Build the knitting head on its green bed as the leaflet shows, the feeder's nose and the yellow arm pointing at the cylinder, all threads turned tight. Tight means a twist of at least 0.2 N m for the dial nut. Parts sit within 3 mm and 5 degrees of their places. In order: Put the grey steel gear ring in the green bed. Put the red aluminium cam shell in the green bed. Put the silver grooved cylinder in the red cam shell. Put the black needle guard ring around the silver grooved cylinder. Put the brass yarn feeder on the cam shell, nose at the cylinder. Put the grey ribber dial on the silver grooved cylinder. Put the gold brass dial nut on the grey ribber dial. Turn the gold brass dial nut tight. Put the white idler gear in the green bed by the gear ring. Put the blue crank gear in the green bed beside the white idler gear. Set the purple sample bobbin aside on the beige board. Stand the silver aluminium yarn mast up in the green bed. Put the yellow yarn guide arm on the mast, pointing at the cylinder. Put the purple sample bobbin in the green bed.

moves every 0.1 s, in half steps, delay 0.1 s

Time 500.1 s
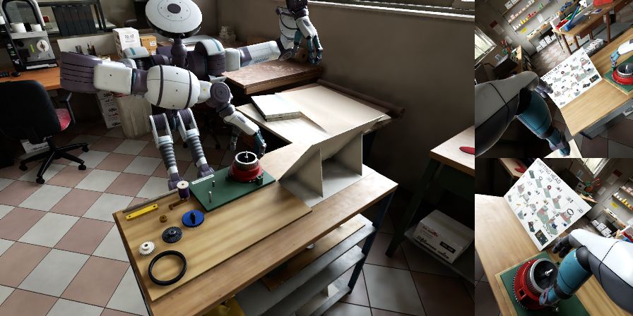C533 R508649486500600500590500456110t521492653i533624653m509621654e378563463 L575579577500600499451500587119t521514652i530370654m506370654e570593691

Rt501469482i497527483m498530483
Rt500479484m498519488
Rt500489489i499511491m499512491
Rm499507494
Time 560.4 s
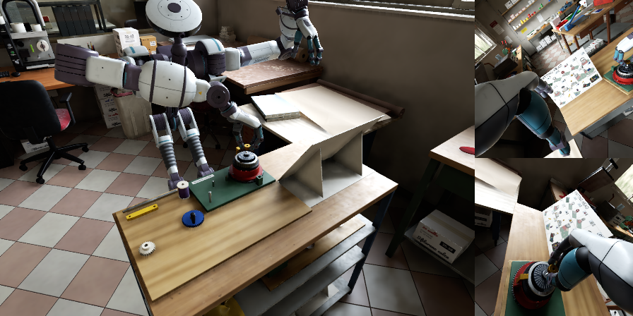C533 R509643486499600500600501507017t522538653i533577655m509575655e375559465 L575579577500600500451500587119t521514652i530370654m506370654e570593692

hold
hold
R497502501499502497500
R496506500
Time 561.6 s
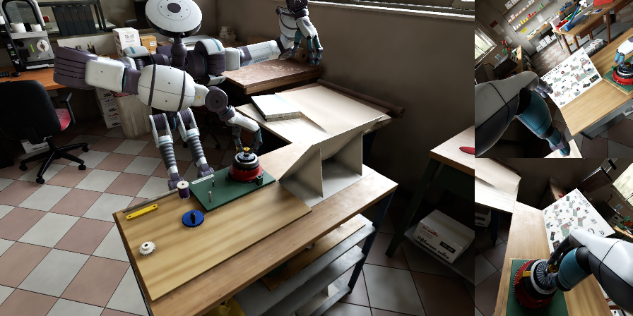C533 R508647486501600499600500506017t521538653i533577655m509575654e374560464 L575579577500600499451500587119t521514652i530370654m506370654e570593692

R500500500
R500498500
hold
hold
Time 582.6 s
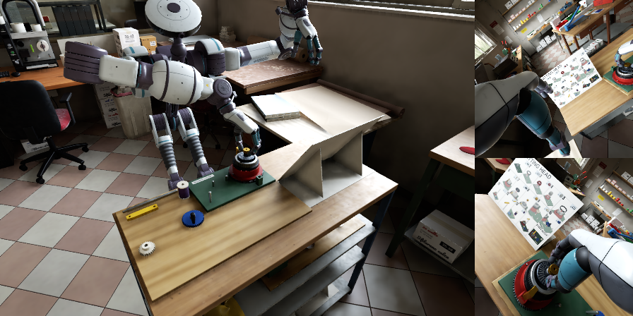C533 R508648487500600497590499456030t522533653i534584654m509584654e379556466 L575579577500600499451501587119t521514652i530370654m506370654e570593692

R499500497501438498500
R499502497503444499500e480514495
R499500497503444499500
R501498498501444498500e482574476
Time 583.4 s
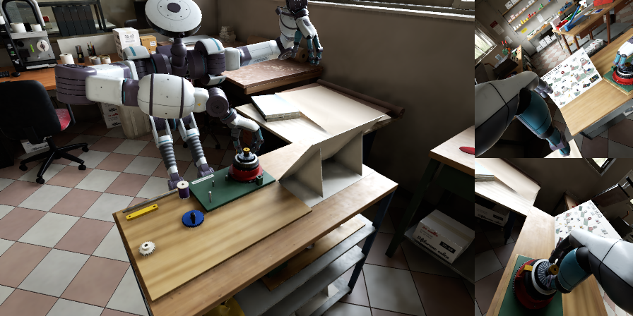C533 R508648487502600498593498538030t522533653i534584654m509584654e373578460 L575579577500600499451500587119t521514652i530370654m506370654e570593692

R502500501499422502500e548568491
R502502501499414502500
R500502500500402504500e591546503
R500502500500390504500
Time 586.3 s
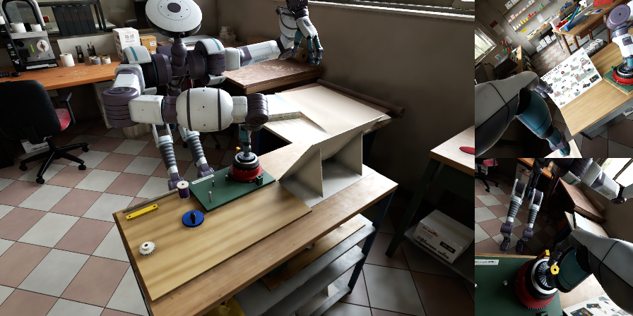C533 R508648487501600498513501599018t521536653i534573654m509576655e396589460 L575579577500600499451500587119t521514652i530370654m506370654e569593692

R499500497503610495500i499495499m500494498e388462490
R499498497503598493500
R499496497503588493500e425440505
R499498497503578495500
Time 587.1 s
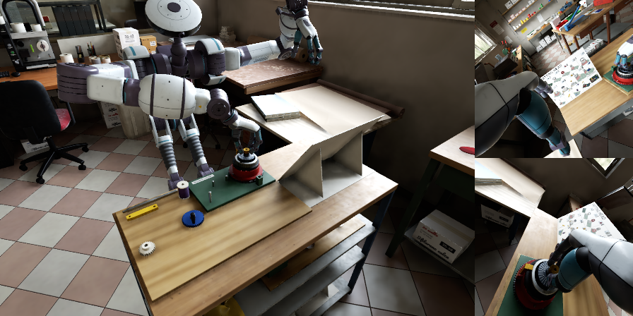C533 R508648487501600499597499523017t521537653i534573655m509576655e374564463 L575580577500600499451500587119t521514652i530370654m506370654e570592692

R498498499501554498500e508438521
R498498499500554500500
R498498499500554500500
R498498499498558499500
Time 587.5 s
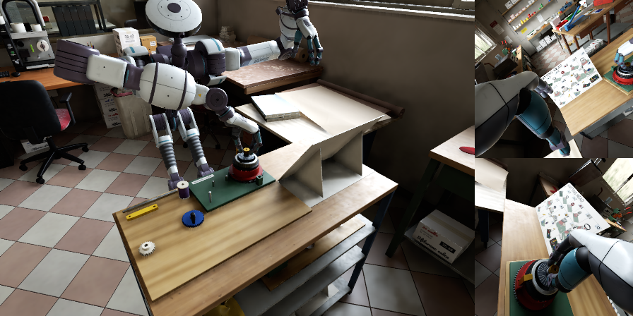C533 R508648487501600499599499485017t521537653i534573655m509577655e376554466 L575579577500600499451500587119t521514652i530370654m506370654e570593692

R498498499498568499500
R498498499498578499500e548488507
R498498499498590499500
R500498500500602500500e596474522
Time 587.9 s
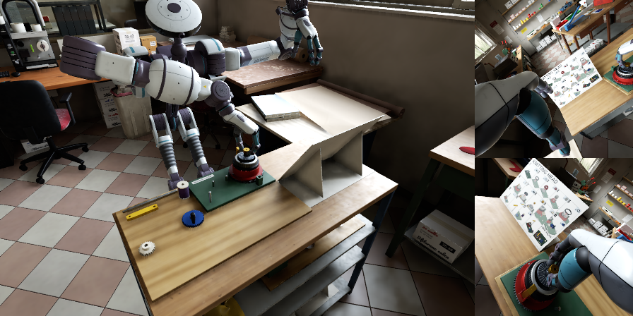C533 R508648487501600500580499440017t522537653i534574655m509577655e385553467 L575579577500600500451500587119t521514652i530370654m506370654e570593692

R500498500500610500500
R497498501499614502500e624478537
R497498501499616502500e623488539
R499498502498616504500
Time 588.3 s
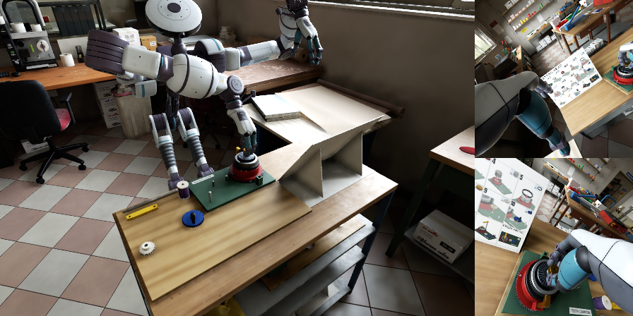C533 R508648487502600500515500401017t522537653i534574655m509576655e407549473 L575579577500600500451500587119t521514652i530370654m506370654e570593692

R499498502500614504500e606514533
R497498503501614503500
R498498504501590503500e565520521
R498498504500548504500
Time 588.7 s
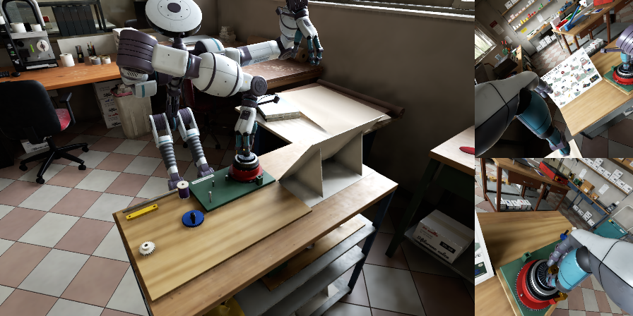C533 R508648486502600500440501420017t522537653i534574655m509576655e424554478 L575580577500600500451500587119t521514652i530370654m506370654e570593692

hold
hold
hold
Rt499503500i499497499m500497499
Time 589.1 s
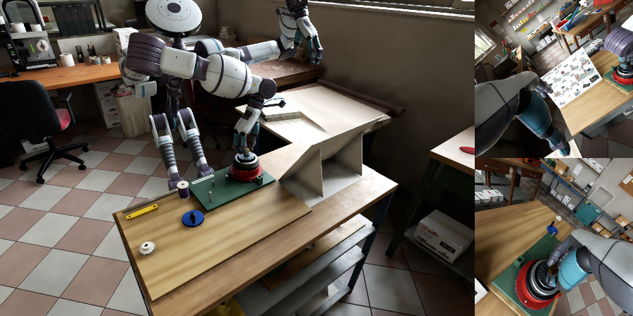C533 R508648486500600500431500428017t522537653i534573655m509576655e425554479 L575579577500600500451500587119t521514652i530370654m506370654e570593692

R496498505t499500500i500499500m500499500
Rt500499500i500501500m500501500
R496498505500492500500
R498498504500454500500t500499500i499501500m500502500
R499498502500414500500m500502500e447476486
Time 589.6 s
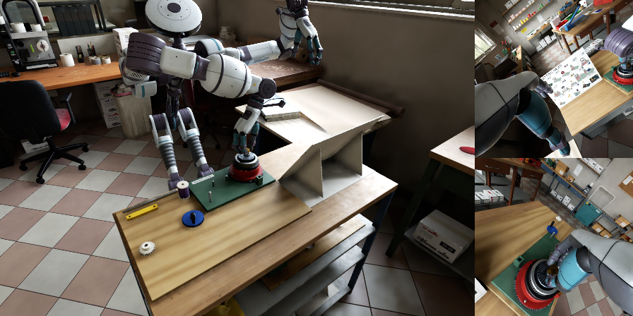C533 R508648487500600500434500425021t522535653i535576655m509577655e423553478 L575579577500600499451500587119t521514652i530370654m506370654e570593692

R499498502498390499500t500496500i500504499m500505500
R497498501498384499500i500508499m500506500e405482472
R497500501498384499500t499498500i499508499
R498500499498384499500t499501500i499504500m500502500e380504464
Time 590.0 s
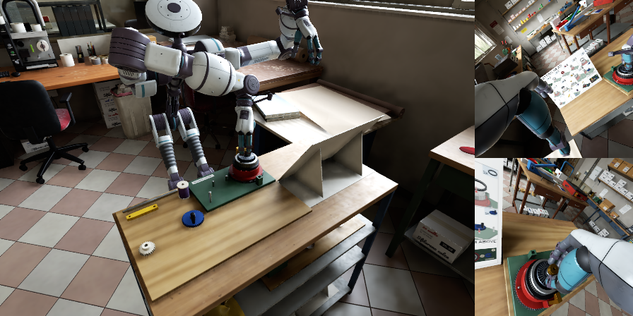C533 R508648487500600499503499400031t522531653i534582655m509583655e406549473 L575579577500600499451501587119t521514652i530370654m506370654e569592692

R498500499498384499500i499500500
R498498499501386498500i500498500e379522471
R496498498501400498500
R498498499502414496500e423518486
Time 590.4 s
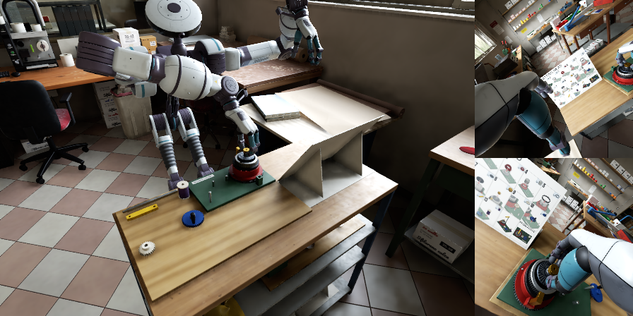C533 R508648487499600499573500432031t521532653i533584654m509584655e385552467 L575579577500600499451501587119t521514652i530370654m506370654e570593692

R500500500501422498500e444500496
R500500500501430498500
R501500498501438498500e470502497
R499500497501442498500
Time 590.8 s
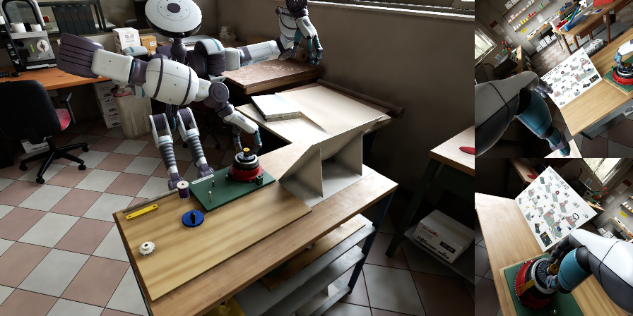C533 R508648487500600499597500477030t521533653i534583654m509584655e377553467 L575579577500600499451500587119t521514652i530370654m506370654e570593692

R500498496501444498500e478550481
R501500498503444499500e478602466
R501502498502442501500e483632461
R499504497500440500500e495628469
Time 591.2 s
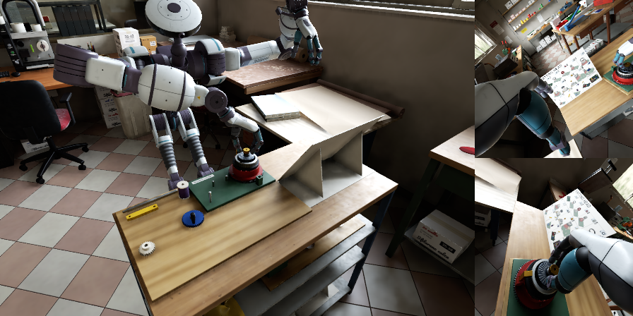C533 R508647487501600499599499517030t521533653i534583654m509584655e373569462 L575579577500600499451501587119t521514652i530370654m506370654e570593692

R499504497500438500500
R500500500500430500500
R500500500499422502500
R500502500501412503500e570560497
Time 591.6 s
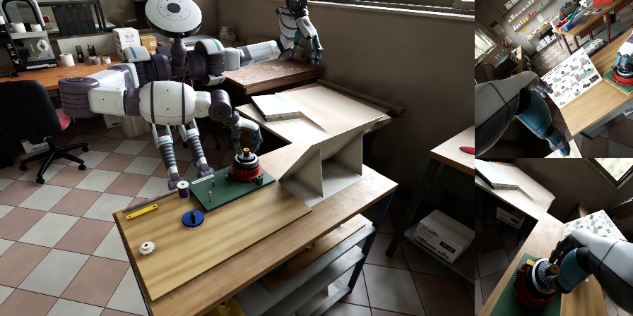C533 R508648487502600499581499559030t521533653i534583654m509584655e377587458 L575579577500600499451500587119t521514652i530370654m506370654e570593692

R503502499501400503500e593544503
R502502501499388502500
R504502502498384504500e623518519
R504500502498384504500e624492527
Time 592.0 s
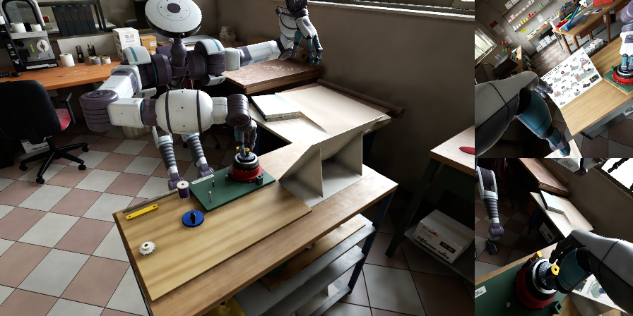C533 R507648487503600500523499597030t521533653i534583654m509584655e397595460 L575579577500600500451500587119t521514652i530370654m506370654e570593692

R503498503498384504500e622480532
R501500503498402504500
R502500501498442504500m500498499e557490520
Ri500496500m500495499
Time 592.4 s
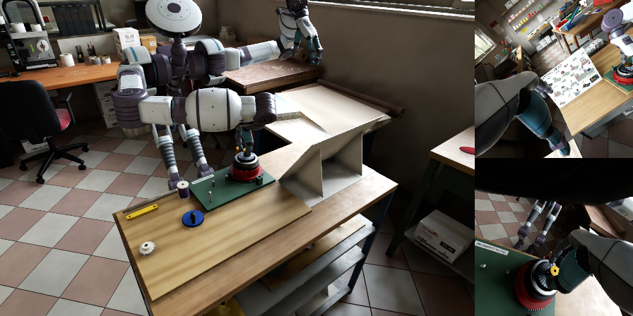C533 R508648487502600502453500588030t521532653i534583654m509583655e415593465 L575580577500600500451500587119t521514652i530370654m506370654e570593692

R498500499497496503500m500495500
Ri500495500m500496500
Ri500495500m500496500
Ri500495500m500495500
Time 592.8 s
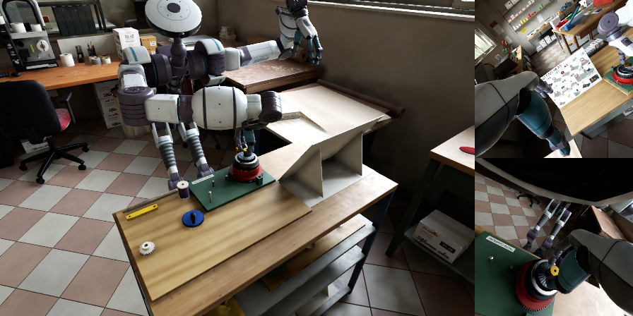C533 R508648487501600500450500586025t521532653i534578655m509578654e416592465 L575579577500600500451500587119t521514652i530370654m506370654e570593692

Ri500495500m500495500
Ri500495500m500495500
Ri500495500m500501500
Rt500503500i500499500m500499500
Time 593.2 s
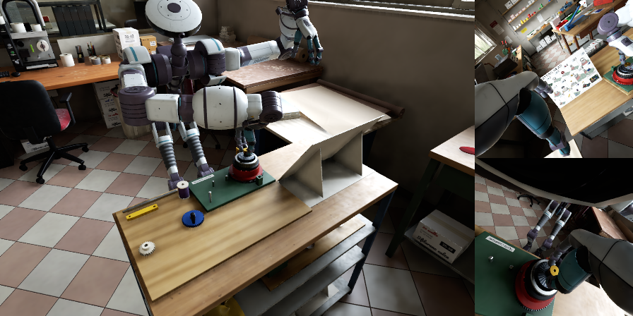C533 R508648487501600500449500586020t521532653i534573655m509574655e416592465 L575579577500600499451500587119t521514652i530370654m506370654e570593692

Rt501507499i499499499m500497498
Rt501508498i499498498m499495498
R498500499500502500500
R498500499500536500500
R500500500501580498500e431502477
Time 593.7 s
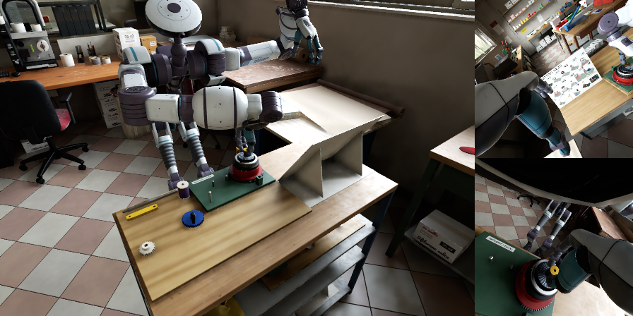C533 R508648487501600500451500587018t521534653i533572654m509574655e414592464 L575579577500600499451500587119t521514652i530370654m506370654e570593692

R499500497501608498500t500507499i500497499
R497498497502614496500i499496499e383492472
R497498497503614497500t501508499i499495499m500494498
R497498497503614495500e381470485
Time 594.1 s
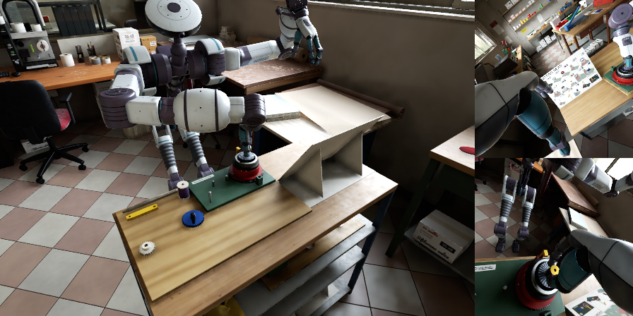C533 R508648487500600499522501597018t520535653i534573654m509575655e393590460 L575579577500600499451500587119t521514652i530370654m506370654e569593692

R496500498503606495500
R496498498503594495500m500493497e414446500
R496500498503584495500
R496498498502574496500e455424512
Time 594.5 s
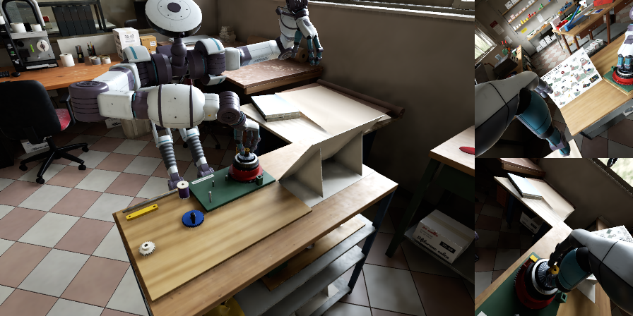C533 R508648487500600499581500559018t521536653i534573655m509575655e377580459 L575579577500600499451500587119t521514652i530370654m506370654e570593692

R496498500502566496500
R496498500501560498500
R496498500499558497500
R496498500499558497500e501440518
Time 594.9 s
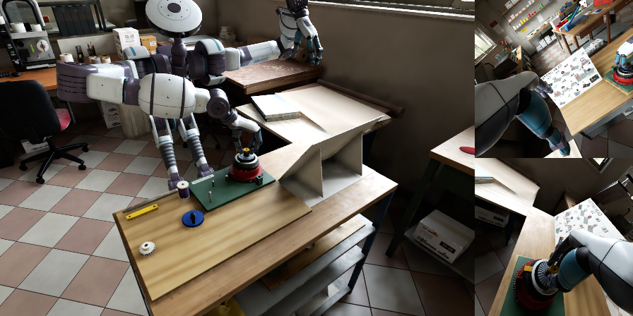C533 R508648487501600500599499517018t521536653i534574655m509575655e373565463 L575579577500600499451500587119t521514652i530370654m506370654e570593692

R495498502500558500500e500484504
R496500500500556500500e502528492
R496500500498560499500e503554484
R496498500498574499500e520574481
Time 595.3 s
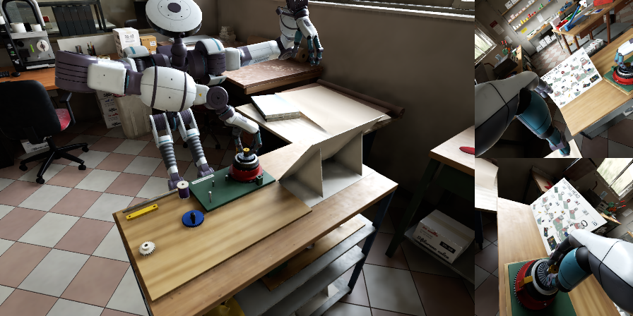C533 R508648487501600500597499477018t521537653i534574655m509576655e374567462 L575580577500600499451500587119t521514652i530370654m506370654e570593692

R496498500500586500500
R497498503500596500500
R498498504498604499500t499505499i499492498m499492497e596482511
R498498504497610501500
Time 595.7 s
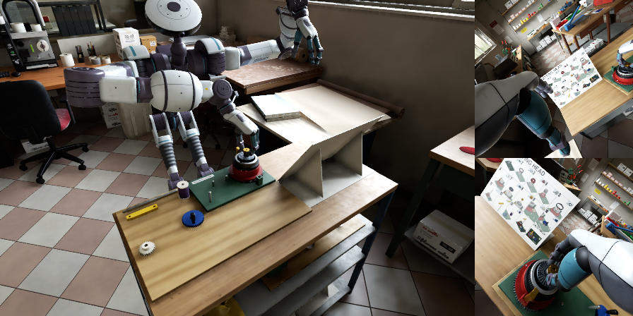C533 R508648487501600501566500425018t523537653i534575655m509576655e387573461 L575580577500600500451500587119t521514652i530370654m506370654e569592692

R497498503499612502500e625470529
R498498504500614504500e626466536
R497498505500614504500e628430557
R497500505500616504500e619434562
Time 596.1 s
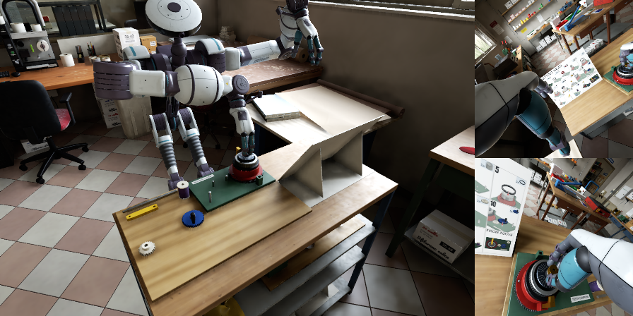C533 R508648486502600501493501400017t522536653i535573655m509574655e410566468 L575580576500600500451500587119t521514652i530370654m506370654e570593692

R499496506498614504500e604440561
R499498506498586504500e573470542
R500498504498544504500
R498498504
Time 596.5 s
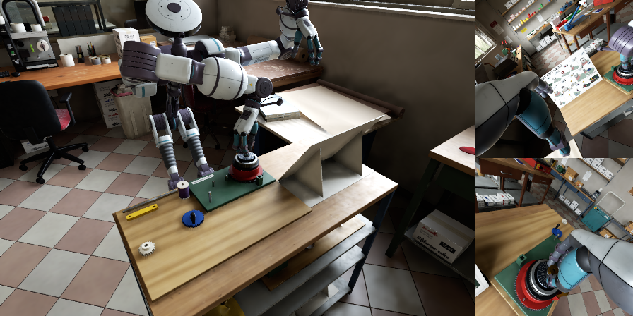C533 R508648486501600499432500427017t521536653i535573655m509574655e424558476 L575580577500600500451500587119t521514652i530370654m506370654e570593692

hold
Rt500507498i498495498m500496498
R500498504t500503499i499497499m500498499
Rt499500500i501500500m500501500
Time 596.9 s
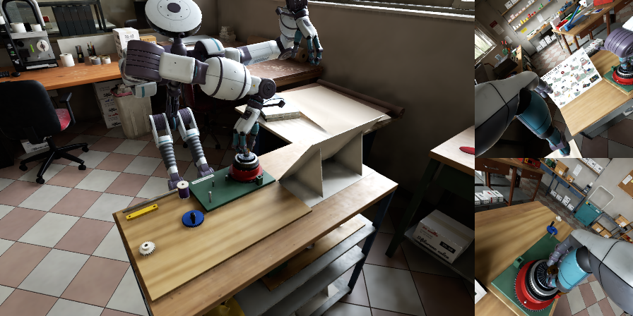C533 R508648486501600499430500428017t521535653i534573655m509573655e424558476 L575579577500600500451500587119t521514652i530370654m506370654e570593692

R500498504t500499500i501500500
Rt500499500i500501500
Rt500499500m500501500
Rt500498500i499501500
Rt500495500i499505499m500506499
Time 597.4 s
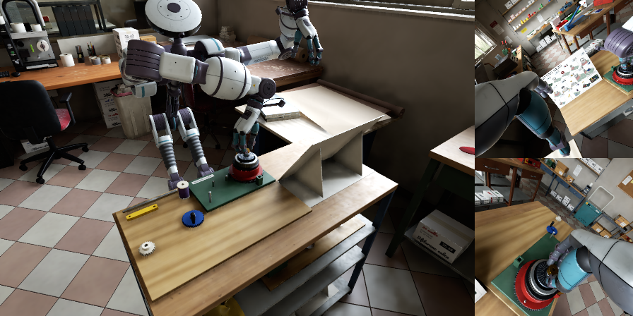C533 R508648487500600499431499428021t521534653i535576656m509576655e425558476 L575579577500600499451500587119t521514652i530370654m506370654e570593692

Ri500511499m500510499
Rt500498500i499510499m500507500
Rt500501500i499504500
Rt500503500i499498500m500499500
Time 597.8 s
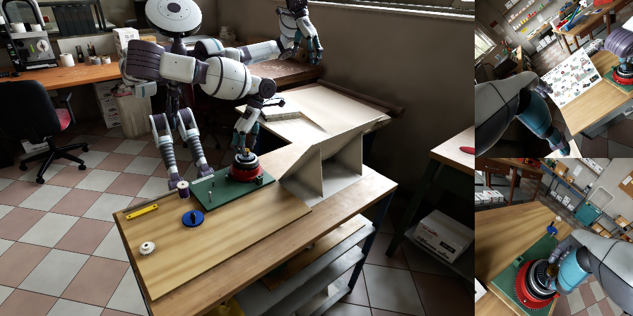C533 R508648487500600499431499428035t521530653i534586654m509584654e425558476 L575579577500600499451500587119t521514652i530370654m506370654e570593692

hold
R500500500500472500500
R500500500500428500500e457478489
R500498500500398500500
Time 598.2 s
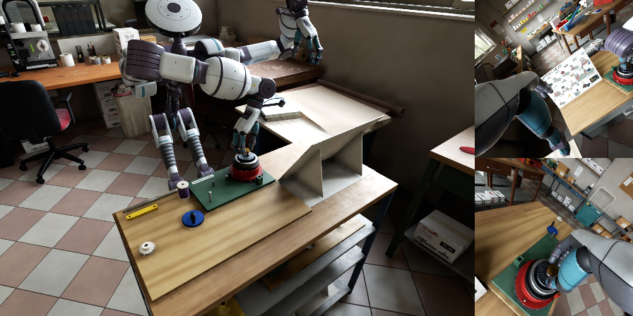C533 R508648487500600499441500420030t521532653i534583655m509583654e421556475 L575580577500600499451500587119t521514652i530370654m506370654e570593692

R498496499499388502500e411476474
R496498498498386499500e397488470
R498498499498384499500e383494468
R498500499500384500500
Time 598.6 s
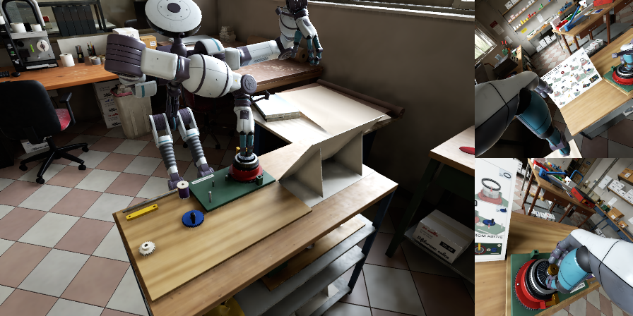C533 R508648487499600499515499401030t521533653i534583655m509583654e403553470 L575579577500600499451501587119t521514652i530370654m506370654e570593692

R498500499501384498500e374522468
R496498498501394498500
R496498498502408496500e411524483
R498500499501418498500e434504494
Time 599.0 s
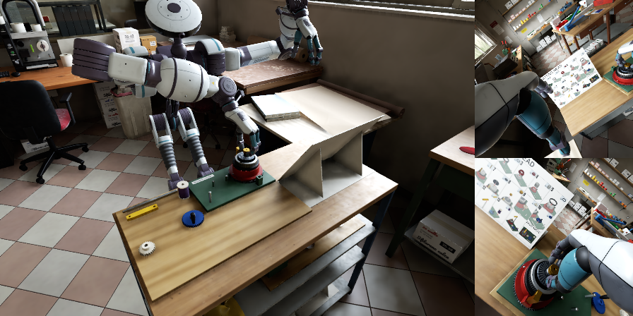C533 R508648487499600497580500439030t521533653i534583655m509583654e382557465 L575579577500600499451501587119t521514652i530370654m506370654e570593692

R501500498503426499500
R501500498503434499500e468502498
R499500497503442499500
R499498497501444498500
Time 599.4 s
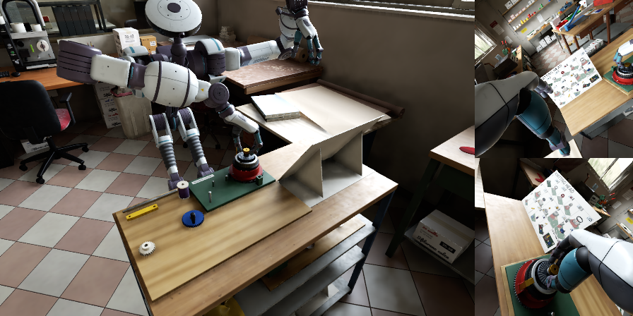C533 R508648487500600498599500485030t521533653i534583655m509583654e376557465 L575579577500600499451501587119t521514652i530370654m506370654e570592692

R501498498503444499500e481568478
R502500496503442499500e483604470
R502502496502442501500
R500502496502440501500
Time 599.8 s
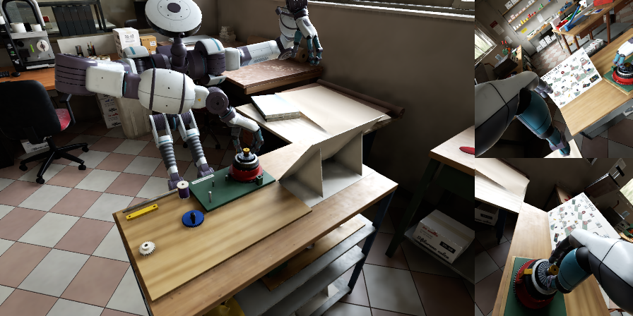C533 R508648487501600498597500525030t521533653i534583655m509583654e373573461 L575579577500600499451501587119t521514652i530370654m506370654e570593692

R500500500502434501500
R500502500501426503500
R500502500499418502500e560564495
R501502498501406503500
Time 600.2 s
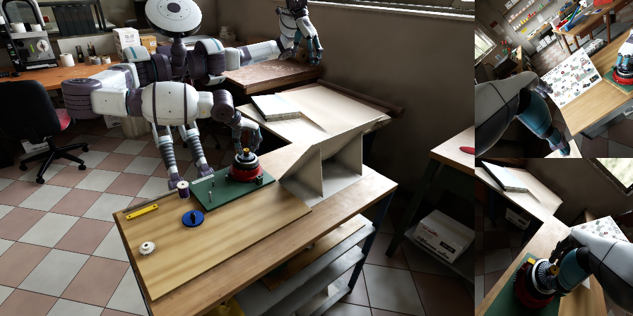C533 R508648487501600498574500567030t521533653i534583655m509583654e380587458 L575579577500600499451501587119t521514652i530370654m506370654e570593692

R502502501500394504500e602540508
R504502502500386504500e616520516
R504500502498384504500
R502498501498386504500e621488529
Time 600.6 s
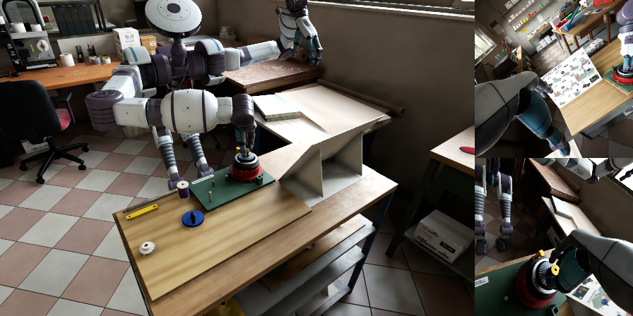C533 R508648487503600499508500600030t521533653i534583655m509583654e401594461 L575579577500600500451500587119t521514652i530370654m506370654e570593692

R501500503497394505500t500502500i500499500m500499500e608478532
R502498501497430505500t500505500i500495500m500495500
hold
Rt500500499i500495500m500495500
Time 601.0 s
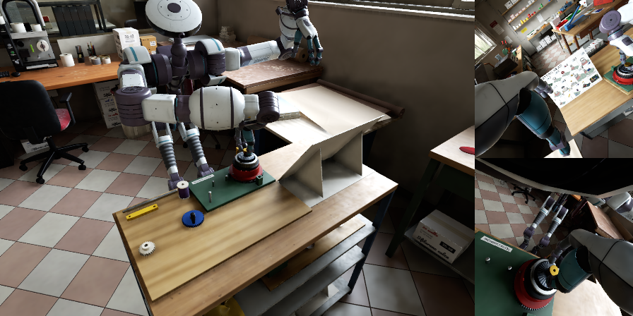C533 R508648487502600501450501587025t521534654i534580655m509580654e415591465 L575580577500600500451500587119t521514652i530370654m506370654e570593692

Rt500499500i500495500m500495500
Rt500499500i500495500m500495500
Ri500495500m500495500
Ri500495500m500501500
